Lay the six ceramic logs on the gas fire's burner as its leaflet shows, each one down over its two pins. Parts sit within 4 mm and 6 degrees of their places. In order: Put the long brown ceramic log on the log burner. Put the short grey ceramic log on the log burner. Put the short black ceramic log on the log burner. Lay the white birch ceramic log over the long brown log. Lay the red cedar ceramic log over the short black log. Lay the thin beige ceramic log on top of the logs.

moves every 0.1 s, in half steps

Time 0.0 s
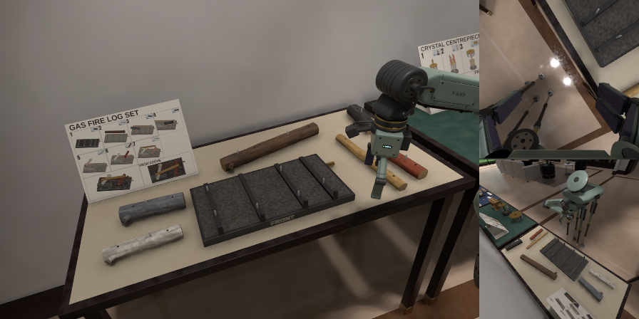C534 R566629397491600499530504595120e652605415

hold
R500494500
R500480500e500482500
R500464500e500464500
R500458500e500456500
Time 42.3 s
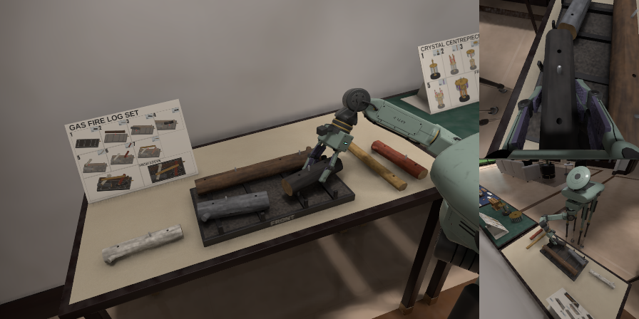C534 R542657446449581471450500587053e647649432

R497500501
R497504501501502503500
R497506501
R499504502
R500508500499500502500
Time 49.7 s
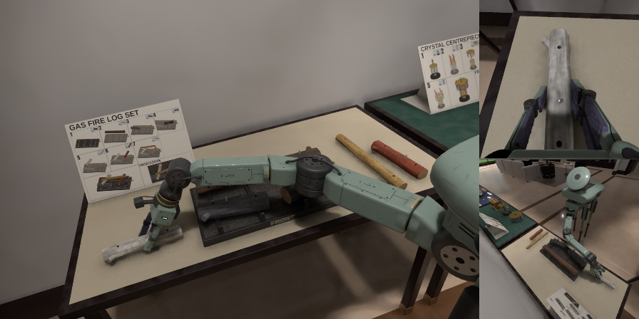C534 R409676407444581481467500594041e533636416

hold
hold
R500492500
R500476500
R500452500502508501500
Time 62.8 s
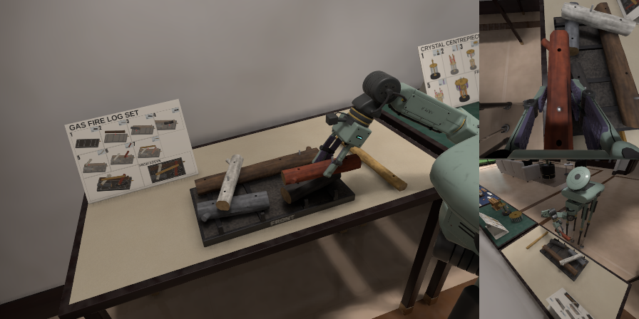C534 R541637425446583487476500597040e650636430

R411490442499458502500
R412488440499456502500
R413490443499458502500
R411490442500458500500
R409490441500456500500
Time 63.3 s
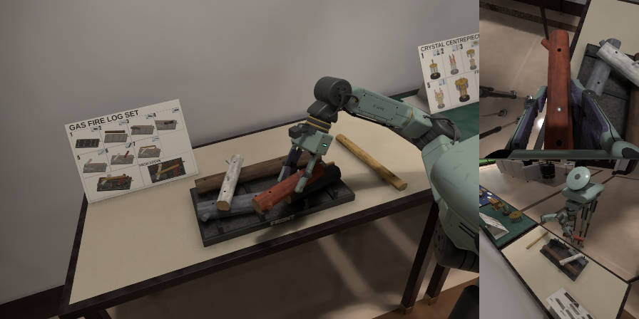C534 R517635408457583465438500579040e620630443

R411488442501458503500
R411488442501458503500
R410488439499458502500
R412490440499458502500
R413490443499458502500
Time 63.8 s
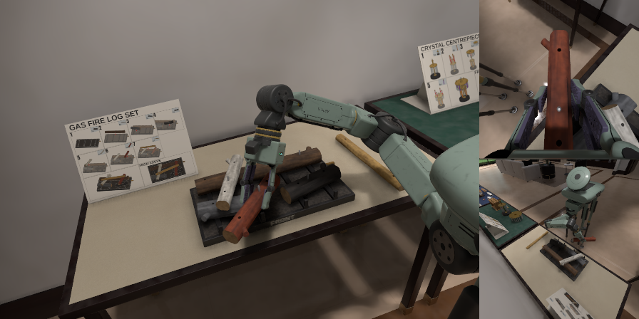C534 R492633392474583451411500546040e584626443

R411490442499458502500
R411494442499458502500
R413498443501460503500
R424506451501464503500
R437514461500470500500
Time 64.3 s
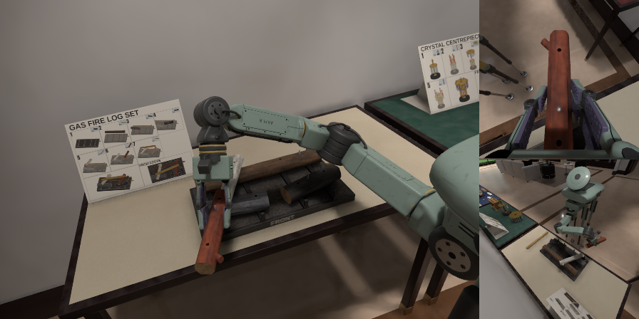C534 R468632376496583444400500508040e550622428

R459518475500478500500
R481518489501488503500
R496510500499496502500
R499502502
R500498500500500500500
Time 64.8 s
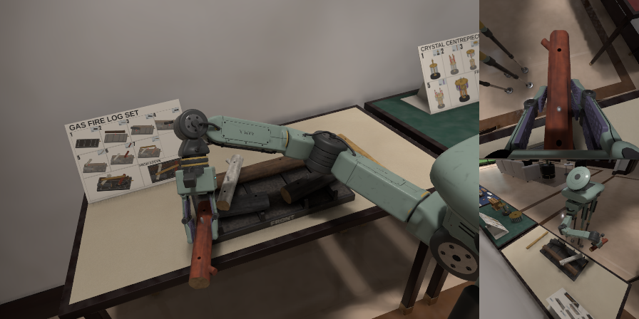C534 R462636373502583444400500497040e542623422

hold
hold
hold
B501499500
B502497500
B504492500
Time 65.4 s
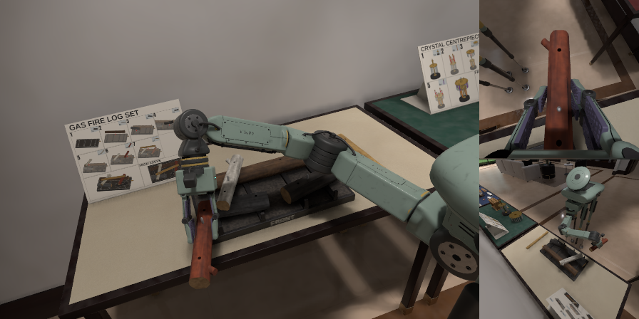C534 R463636373502583445400500497040e542623423

B506487500
B508483500
B510479500
B512476500
B514473500
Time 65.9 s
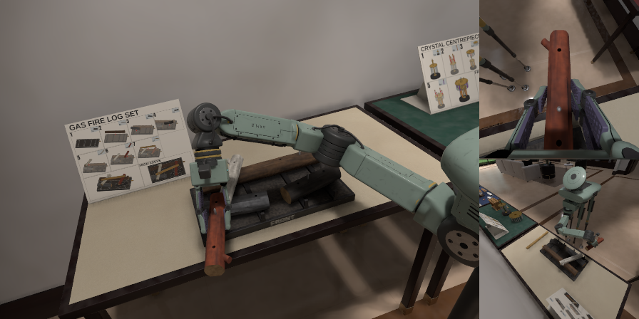C534 R471636380502583445400500497040e550623430

B515469500
B516466500
B517464500
B518462500
B519460500
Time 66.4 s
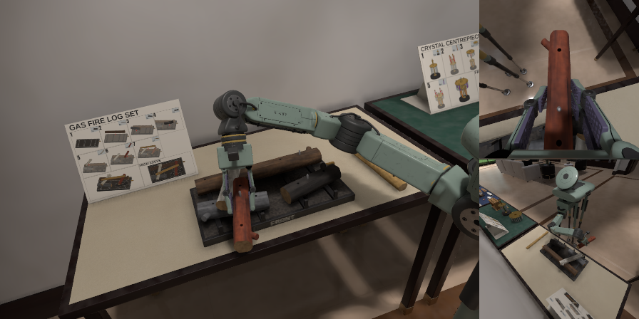C534 R486636395502583445400500497040e566623445

B521458500
B521458500
B521457500
B521456501
B521456501
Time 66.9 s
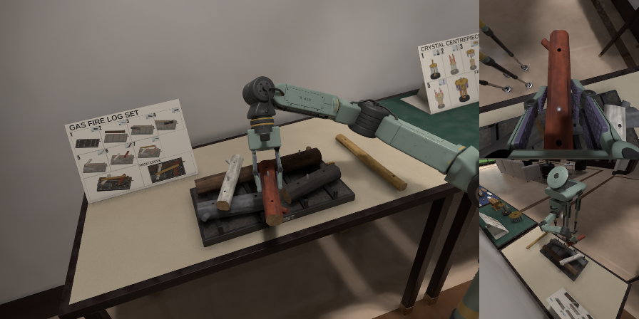C534 R505636413502583445400500497040e585623463

B520457500
B519459500
B519460500
B518463500
B518465500
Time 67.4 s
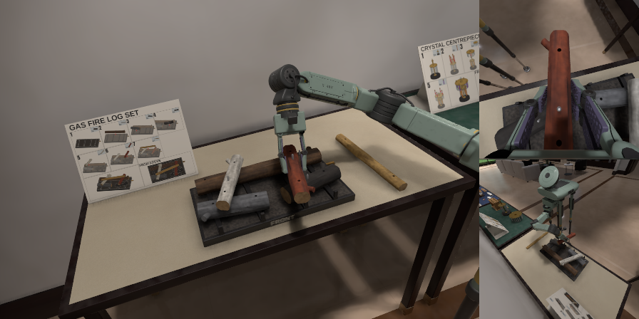C534 R523636430502583444400500497040e603623480

B516468500
B514471500
B513473500
B511477500
B509482500
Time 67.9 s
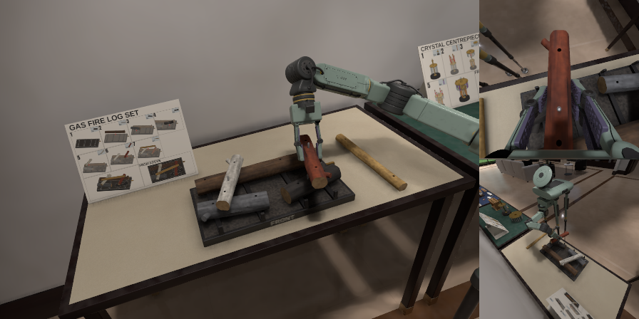C534 R536636442502583444400500497040e615623492

B507485500
B505489500
B503493500
hold
hold
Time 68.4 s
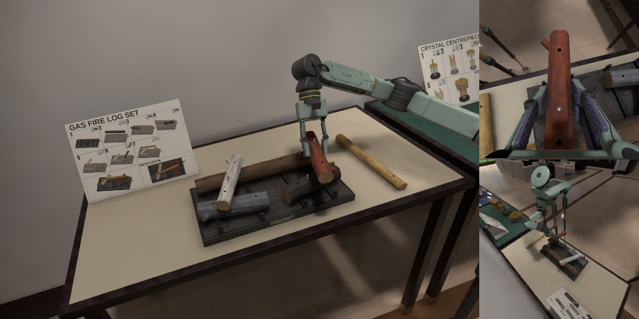C534 R540636446502583444400500497040e620623496

R500498500
hold
hold
hold
R499498502
R495498513
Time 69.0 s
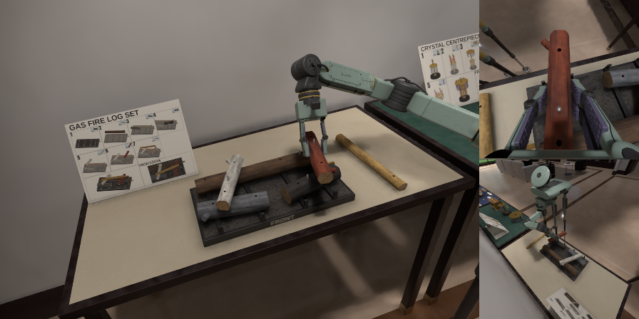C534 R540636446502583444400500496040e619623495

R489500528
R481504551
R474510568
R475524562
R480538544
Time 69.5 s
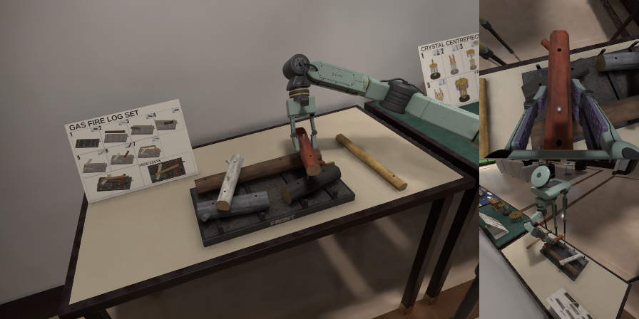C534 R534641460502583444400500496040e617623493

R490538522499502502500
R498524508
R502510501500500500500
hold
hold
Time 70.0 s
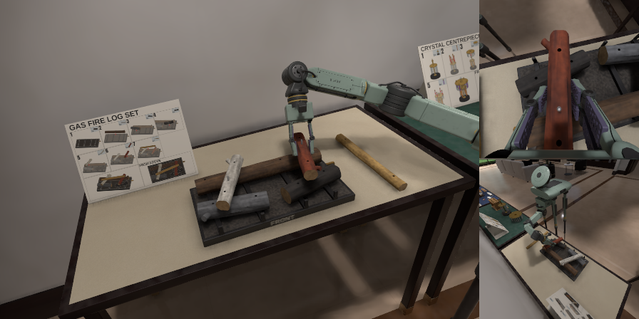C534 R533646462502583444400500497040e617627494

hold
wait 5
R500504500
R500512500
R500516500
R500514500
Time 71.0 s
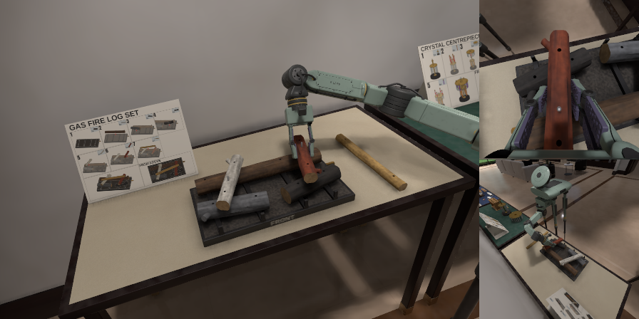C534 R533649462502583444400500497040e617628495

R500516500
R502518501
R502518501
R500514500
R500506500
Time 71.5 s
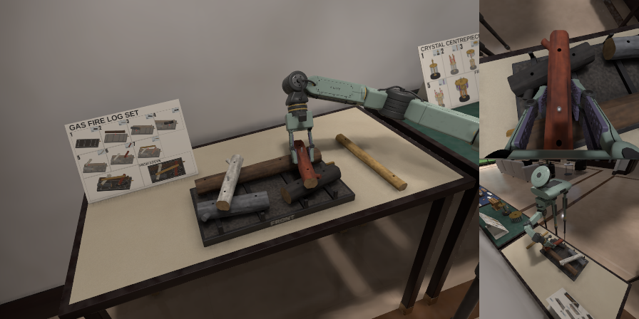C534 R533653462502583444400500497040e618631496

hold
hold
R500502500500500500513
hold
hold
hold
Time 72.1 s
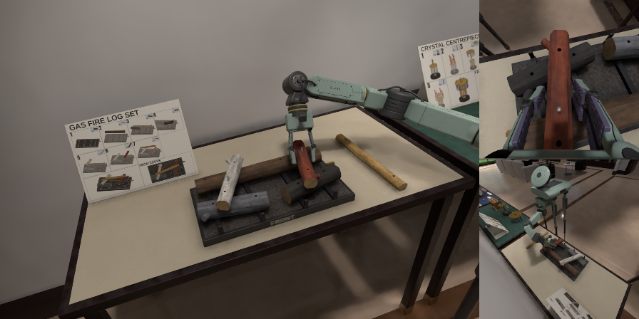C534 R533654462501583444400500497054e618631496

hold
hold
R500492500
R500476500
R500452500
R500428500
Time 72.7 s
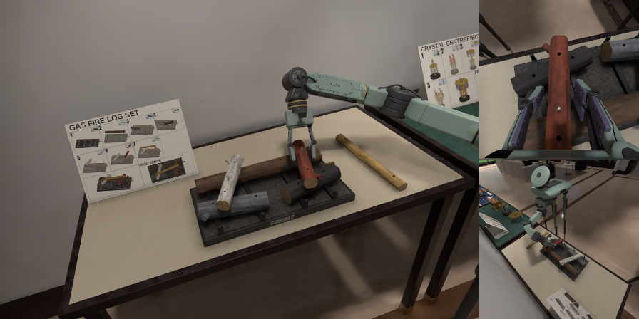C534 R533648462501583444400500497054e618628495

R500426500
R501448498
R500472500
hold
hold
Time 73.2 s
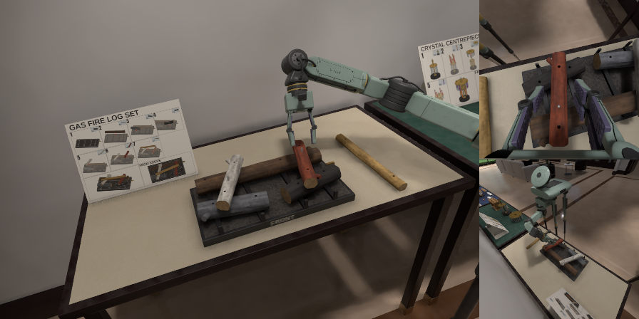C534 R533636462501583444400500497054e615621491

hold
R500500500
B499501500
B497505500
B494510500
B491516500
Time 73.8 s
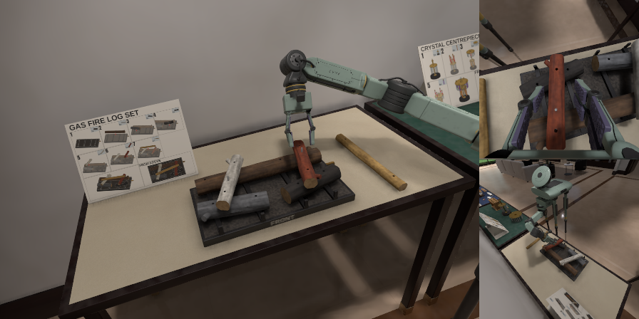C534 R531636459501583444400500497054e614621489

B487521500
B484525499
B482529499
B480533500
B478536500
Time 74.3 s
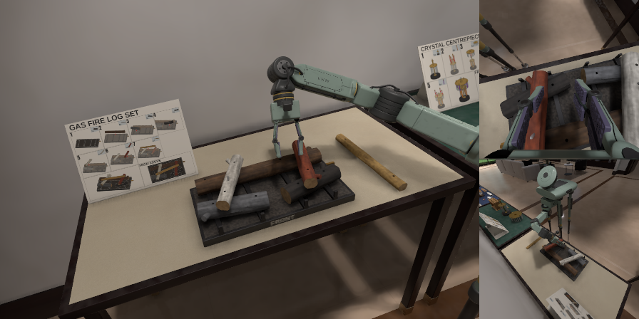C534 R519636446501583444400500497054e603621477

B477538500
B476540499
B475541499
B474542499
B475542500
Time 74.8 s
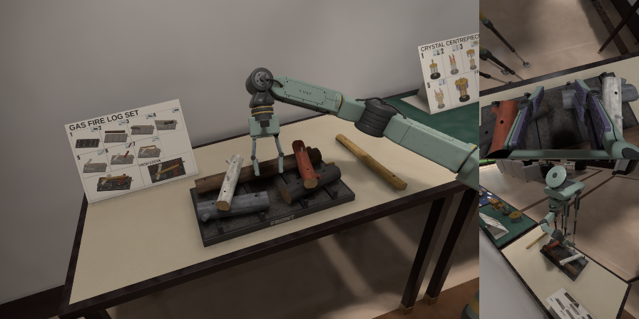C534 R502636426501583444400500497054e586621457

B475542500
B476539500
B477537499
B479535499
B481532500
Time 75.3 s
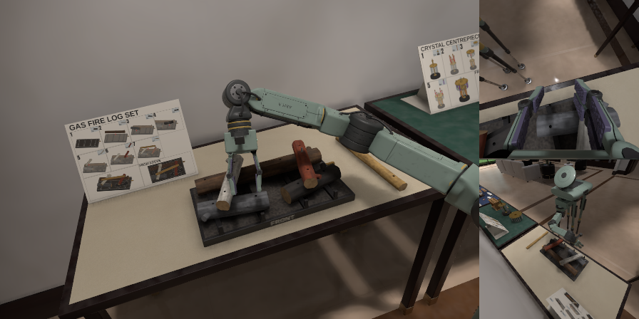C534 R486636408501583444400500498054e570621439

B483528500
B486522500
B488518500
B492513500
B495508500
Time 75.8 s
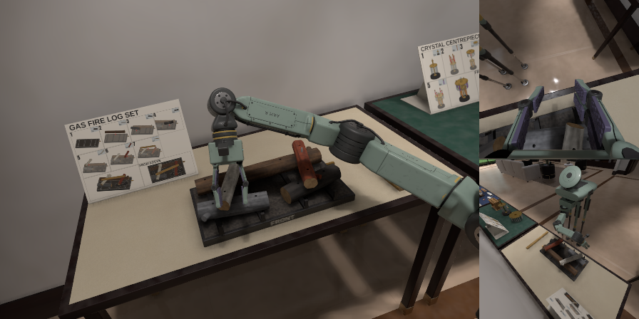C534 R478636399501583444400500497054e561621428

hold
hold
R504500502500502500500
R511500508500508500500e525496521
R524500518500516500500e549492540
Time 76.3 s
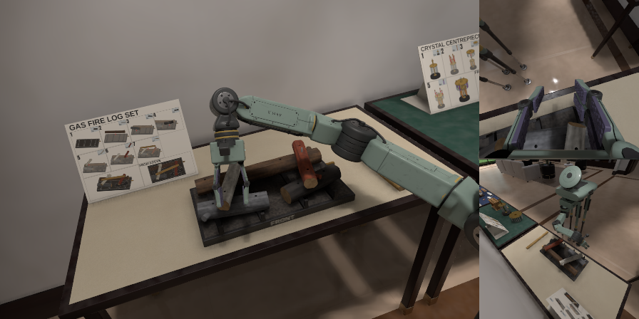C534 R480636400499583444400500502054e562621430

R549500536500532500500e586502568
R569502549500546500500e621512583
R580502558498552499500e636512577
R585502561498556499500
R584502560498556499500
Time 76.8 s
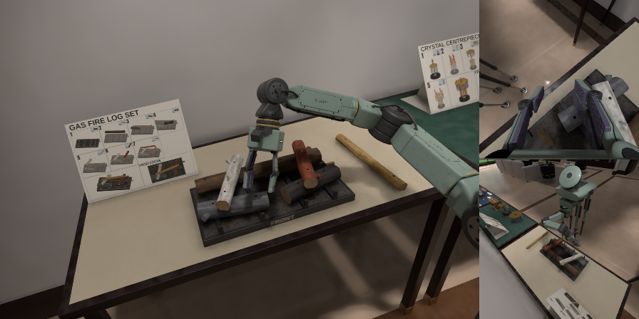C534 R499637414474583451411500545054e594622449

R585502561500556500500
R589502562500556500500
R587502562498556499500
R584502560498554499500
R585504561498556499500
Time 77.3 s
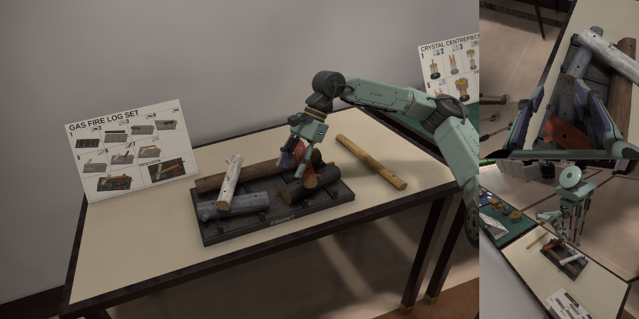C534 R523638431452583470447500585054e632622453

R587502562500556500500
R586502563500556500500
R585502561499554497500
R587502562499554497500
R587502562500556500500
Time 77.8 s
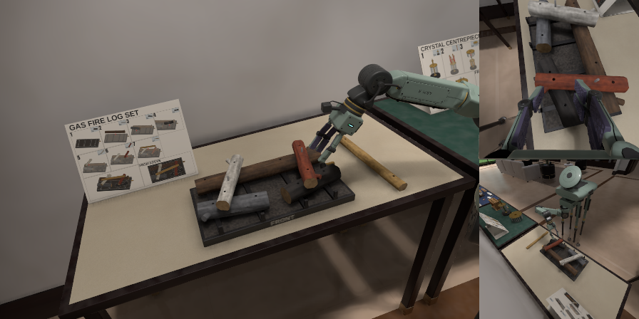C534 R547638448444583498497500600054e663619442

R584502560500554500500
R587504562501556498500e570492447
R587504562501556498500e560494449
R587502562500556500500
R587502562498556499500
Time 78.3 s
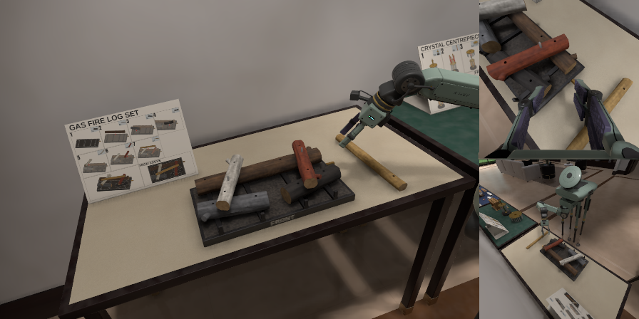C534 R571639465450582527549501587054e683616427

R586506559499554497500
R585514558501554498500
R586524559501556498500
R579536552500554500500
R562552541500552500500
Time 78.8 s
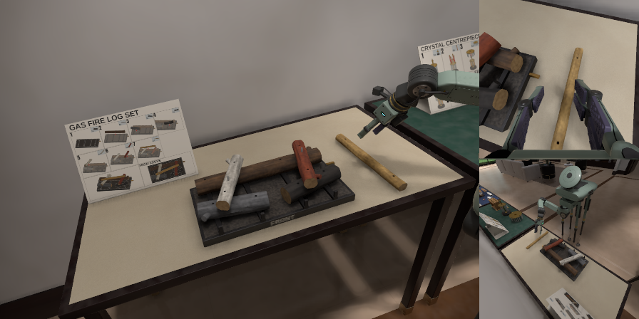C534 R593646480470583548586501551054e692611414

R542558528501544498500
R521548516501530498500
R506530506501518498500
R500514500
R499504497500502500500
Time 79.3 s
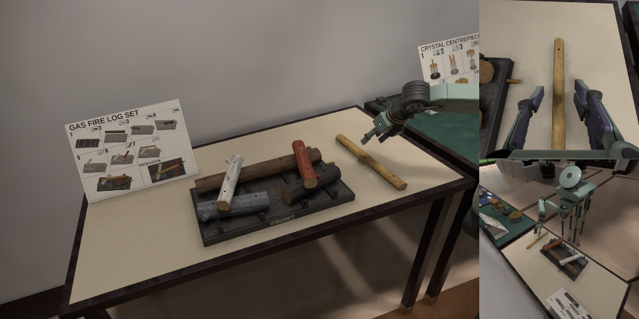C534 R597655483482583553594500533054e691609414

hold
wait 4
R499502502
hold
hold
hold
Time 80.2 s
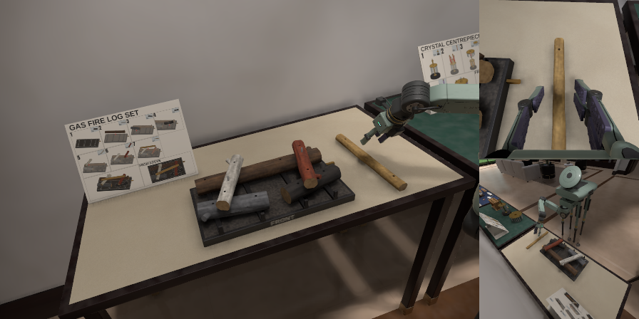C534 R597655483481583553594500533054e691609414

R500516500
R498538499
R498558499
R501568498
R501564498
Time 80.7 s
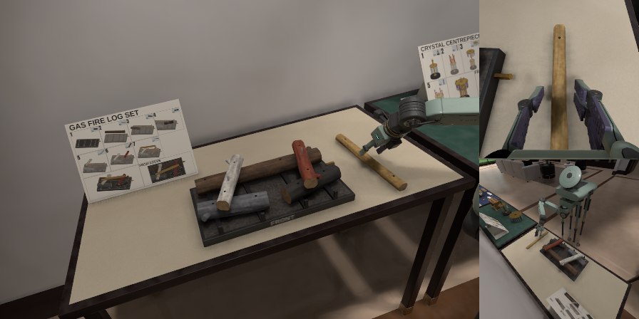C534 R597668483482583553594500533054e692613415

R500554500
R500538500499500497500
R501524498
R500510500500500500500
R500504500
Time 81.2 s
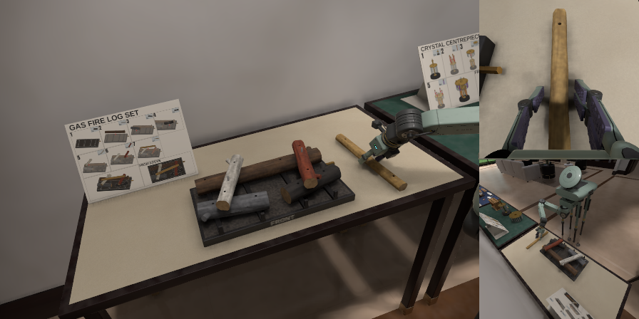C534 R597676483482583553594500533054e692617417

hold
hold
R500500500500500500464
hold
hold
hold
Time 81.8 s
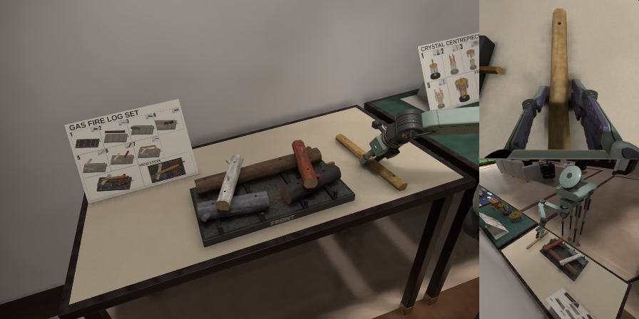C534 R597676483482583553594500533040e692617417

hold
hold
hold
hold
R500496500
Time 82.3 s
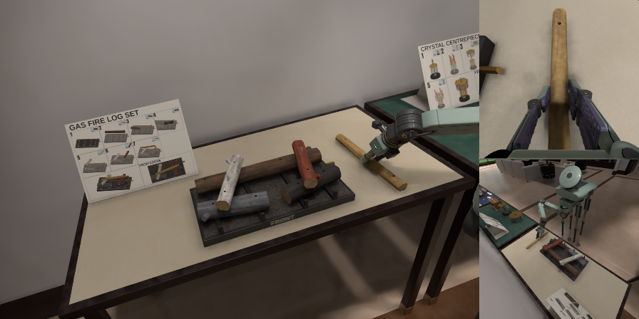C534 R597676483482583553594500533032e692617417

R500484500
R500464500500498500500
R498436499502490501500
R496414498502480501500
R490404497502470501500
